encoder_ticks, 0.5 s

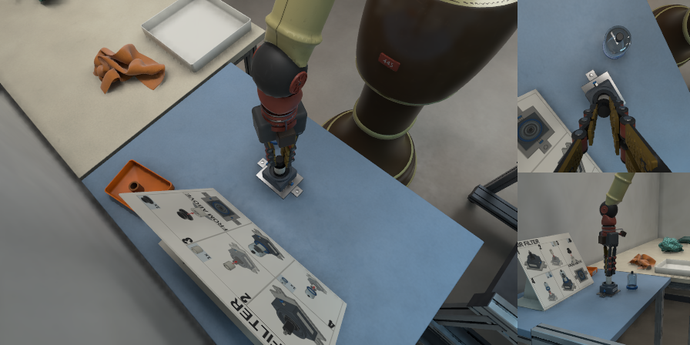R joints 0 35 26 90 0 29 -64, 621 -2 112, 0 0 -100, -89 45 0, 20. Torso joints 347. Base. Camera 847 224 717, -25 -35 -90, -72 69 -6
2051,2449,2338,3071,2050,2376,1321,20,347,0,0,2048

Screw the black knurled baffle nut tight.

2050,2450,2342,3061,2047,2388,2049,0,347,0,0,2048
